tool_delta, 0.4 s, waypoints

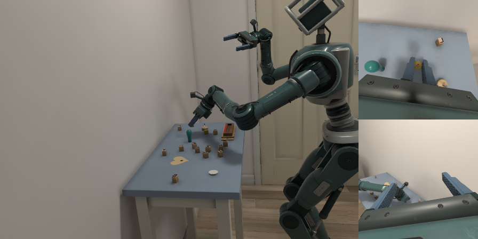R 265 70 1591, -92 10 -38, -38 -43 82, 110. L 19 440 1473, -61 75 25, 39 1 92, 18. Base. Camera 503, -3 27 96, 99 10 0

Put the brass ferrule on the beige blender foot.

R500500500 L480546474477499526482 B500500500
